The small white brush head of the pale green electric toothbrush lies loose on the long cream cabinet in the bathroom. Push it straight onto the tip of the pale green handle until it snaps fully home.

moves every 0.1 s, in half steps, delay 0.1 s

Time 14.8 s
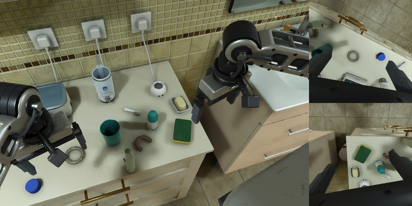C553 R540617331500600500414500449110e609574314 L444624301500600500414500449110e437580230

hold
R500506500 L500506500
R500518500e500518500 L500518500e500518500
R500534500e500536500 L500534500e500536500
R500546500e500546500 L500546500e500546500
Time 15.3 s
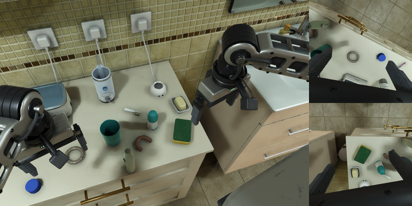C553 R540619331500600500414500448110e609576314 L445626301500600500414500449110e437582230

R500554500e502548501 L500552500e498548499
R500552500e502548501 L500552500e498546499
R500546500e500544500 L500546500e500544500
R500540500e500542500 L500542500e500542500
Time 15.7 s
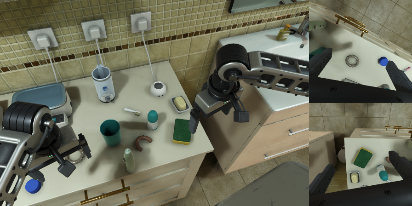C553 R540631331500600500414500448110e609586315 L444638301500600500414500449110e436592230

R500534500e498538499 L500534500e502540501
R500522500e499530497 L500520500e504530502
hold
R500498500
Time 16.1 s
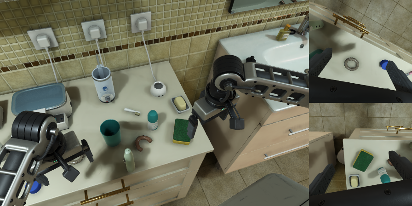C553 R540638331500600500414500449110e609594314 L444644301500600500414500449110e437600230

hold
hold
hold
R490502506500502500460
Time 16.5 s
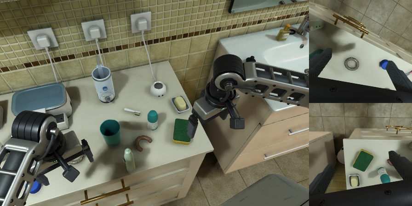C553 R540637331500600500414500449110e609594314 L445644301500600500414500449110e437600230

R478502516499504502460
R467504524496512503460
R462506530495522504470
R459510531495530506500
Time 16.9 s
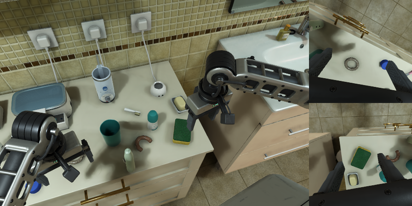C553 R535638334499600498411498454052e605594315 L445644301500600500414500449110e437600230

R460510529495534506500
R464510526495536506500
R467510524494536508500e476500503
R468510522494536508500
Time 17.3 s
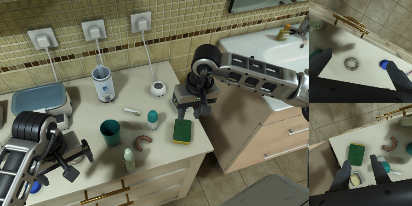C553 R526640340493600495403492479040e597595317 L445644301500600500414500449110e437600230

R468508522494536508500
R468510522494536508500
R467512524494536508500
R467512524494534508500
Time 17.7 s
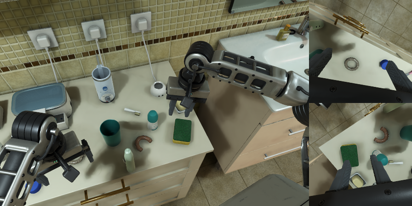C553 R520642345487599493401487503040e593596318 L445644301500600500414500449110e437601230

R467512524494534508500
R467512524494536508500
R467514524494536508500
R469514524495536506500
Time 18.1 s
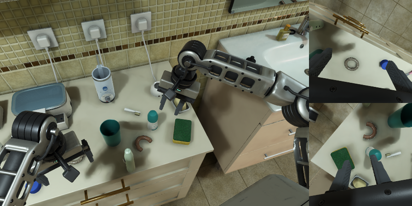C553 R512645350478597492407482533040e588598320 L445644301500600500414500449110e437601230

R469514524495536506500
R469514524494536508500
R470516523494536508500e481504501
R469516524494536508500
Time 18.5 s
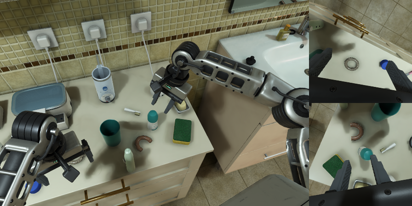C553 R506647355472596494419480554040e583601321 L445644301500600500414500449110e437601230

R467514524494536508500
R470516523494536508500
R470516523494536508500
R472516524494536508500
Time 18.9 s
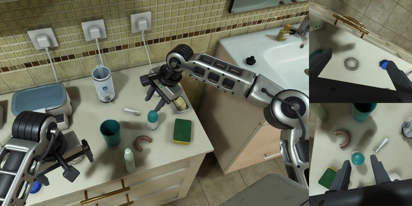C553 R499651361465594498440479578040e578603321 L445644301500600500414500449110e437600230

R472518524494534508500
R473516522495534506500
R475516523495536506500
R475516521494536508500
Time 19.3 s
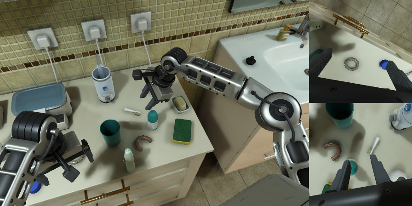C553 R494654365461592502461481590040e573606321 L445644301500600500414500449110e437600230

R475516521494536508500
R476516519494536508500
R476516519494536508500
R480516521494536508500
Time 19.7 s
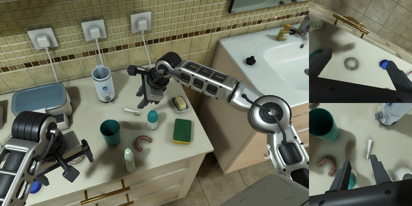C553 R488658369457590509488484598040e569608321 L445644301500600500414500449110e437600230

R479516518495536506500
R482516518495536506500
R483514516494536508500
R484516517494536508500
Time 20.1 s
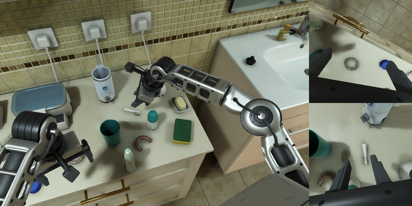C553 R483662374456588518519490598040e565610320 L445644301500600500414500449110e437600230

R484518514494536508500
R484520514494534508500
R485522515495534506500
R485530515495530506500e479530501
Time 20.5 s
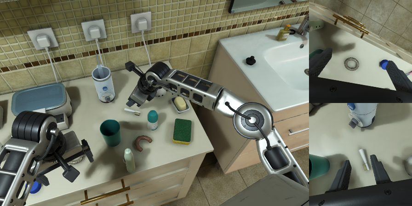C553 R480666377457587525544497590040e561612319 L445644301500600500414500449110e437600230

R485538510495522504500
R490536511
R489526508
R494516503500500500500
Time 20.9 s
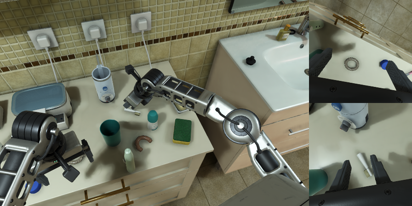C553 R477673380458586528556500583040e556618319 L445644301500600500414500449110e437600230

hold
hold
R496510503502498501500
R493524505502496501488
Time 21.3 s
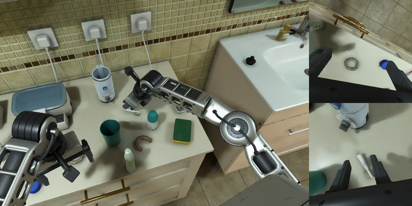C553 R477674380458586528556500583040e555620318 L445644301500600500414500449110e437600230

R493542505500496500500
R493554505
R495548504500498500500
R497534501
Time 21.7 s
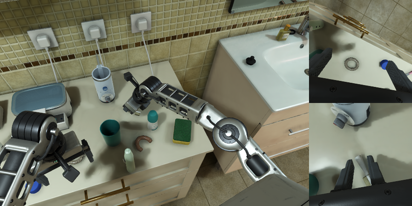C553 R475684381457586527554500584028e552627318 L445644301500600500414500449110e437600230

R500516500 L500500500
R500508500
hold
hold
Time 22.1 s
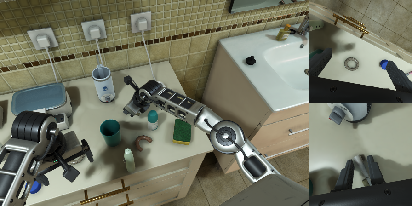C553 R475687381457586527553500585028e551630317 L444644301500600500414500449110e437600230

R500500500500500500472
hold
hold
hold
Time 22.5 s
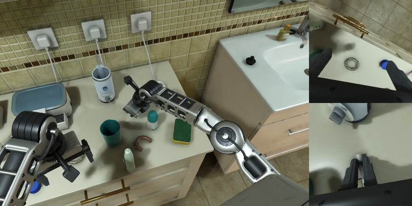C553 R475687381457586527553500585011e551630317 L445644301500600500414500449110e437600230

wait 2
R501488498
R503472495
R505448491
R504432484497502501500
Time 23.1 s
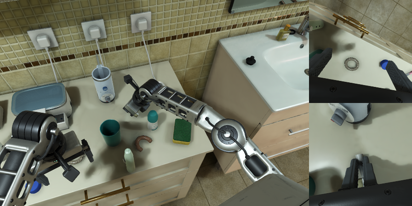C553 R475684381457586527553500585011e552628318 L445644301500600500414500449110e437600230

R508420477490508502500
R509420471482516504500
R510436472476522503500
R507456474471524503500
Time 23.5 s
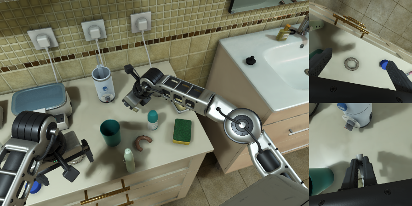C553 R476671377457587525557504582011e557616319 L445644301500600500414500449110e437600230

R505470478471524503500
R503474481471524503500
R505476482471526503500
R506478480471526503500
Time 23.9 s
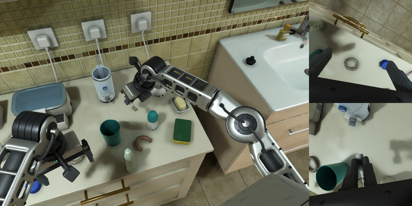C553 R478661372459590515570521568011e555614317 L445644301500600500414500449110e437600230

R504478479473524504500
R504478479473524504500
R504480479470524505500
R506482480470526505500
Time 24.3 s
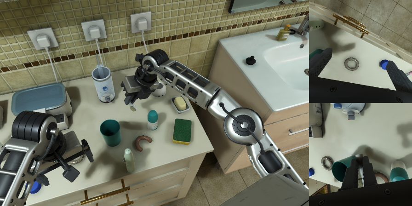C553 R479656367458591502581537545011e554614316 L445644301500600500414500449110e437600230

R506484480471526503500
R504482479471524503500
R502484479473524504500
R504486479473524504500
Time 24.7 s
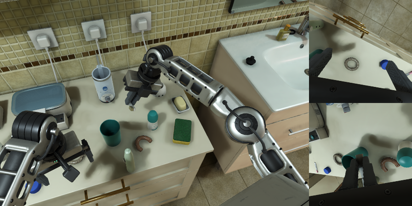C553 R480652363454588491586547519011e555613317 L445644301500600500414500449110e437600230

R506484480471524503500
R504486479471526503500
R504488479470526505500
R504488479470524505500
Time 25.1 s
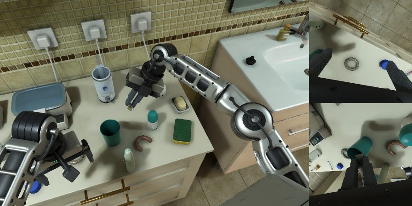C553 R481649358449584482586550492011e560611319 L444644301500600500414500449110e437600230

R504488479473524504500e532486508
R504488479473524504500
R505490482471526503500
R502490483471526503500
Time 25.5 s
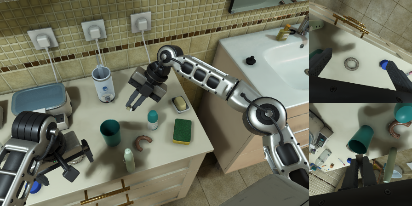C553 R482646354443578475581548466011e568609321 L444644301500600500414500449110e437601230

R503490481471524503500
R503492481470524505500
R502494483472526506500
R502492483473526504500
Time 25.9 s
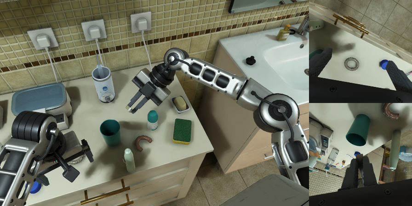C553 R482644350435570470571540442011e575609323 L445644301500600500414500449110e437601230

R505492482471524503500
R504494484471524503500
R503496486471524503500
R503496486473524504500
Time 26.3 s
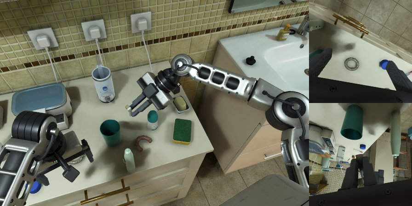C553 R483643346428562469556527422011e583608324 L445644301500600500414500449110e437601230

R504496484473524504500
R504496484473524504500
R504498484476522503500
R505500482478518502500
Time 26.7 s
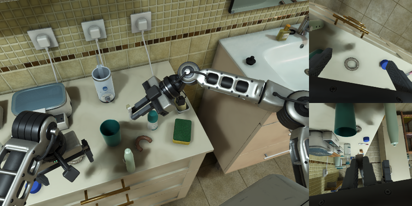C553 R484642343420553472540511409011e590608324 L445644301500600500414500449110e437601230

R505500482485514503500
R504502484490508502500
R504502488
hold
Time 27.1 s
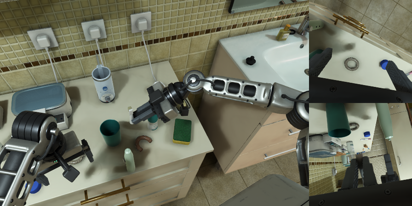C553 R485642339417549474530500405011e596607323 L445644301500600500414500449110e437601230

hold
hold
R498500490
R496500478
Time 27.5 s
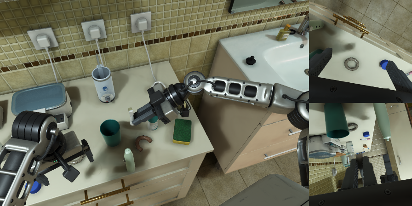C553 R485642338417549474530500405011e596607323 L445644301500600500414500449110e437601230

R493502458500502500500
R490502441
R490504434
R490506436
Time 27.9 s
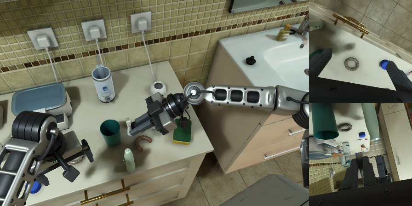C553 R483642328416549475529500404011e597605322 L445644301500600500414500449110e437601230

R494510452
R496510469
R498506486
hold
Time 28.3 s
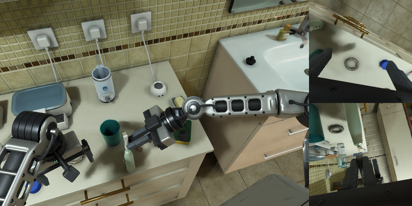C553 R482644319416549475529500404011e597602321 L445644301500600500414500449110e437601230

hold
R500506500
R500512500
R500514500
R500512500
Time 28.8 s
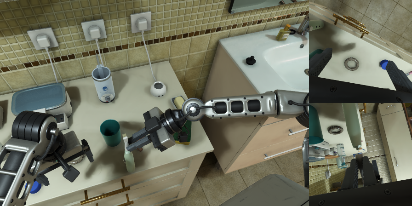C553 R482646319416549474529500404011e597602321 L445644301500600500414500449110e437601230

R500512500
R500510500501498498500
R501514498500498496500
R501520498499498493500
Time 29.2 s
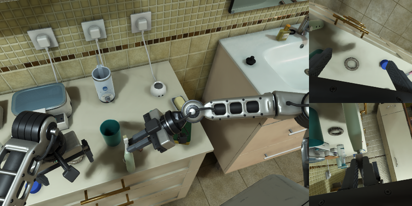C553 R482647319416548474529500404011e597604322 L445644301500600500414500449110e437601230

R501526498
R501532498498498490500
R502536496
R502542496499498488500
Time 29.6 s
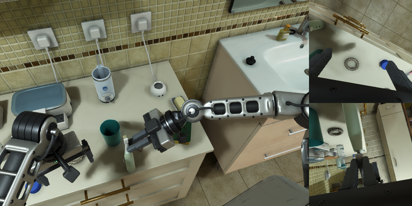C553 R482647319417549474530500405011e596604322 L445644301500600500414500449110e437601230

R502544496
R502546496498498486500
hold
hold
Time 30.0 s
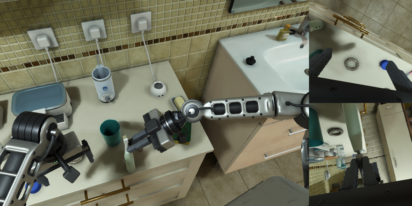C553 R482647319417549474530500405011e596604322 L445644300500600500414500449110e437601230

R502538496499498488500
R501528498500500491500
R501520498499500493500
R501510498499500497500
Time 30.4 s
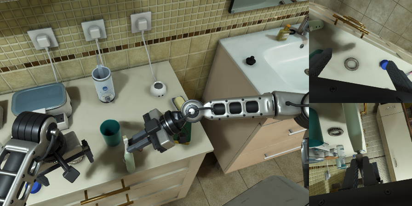C553 R482647319417549474530500405011e596604322 L445644300500600500414500449110e437601230

R500502500
R500498500500500500500
R500494500
R500490500
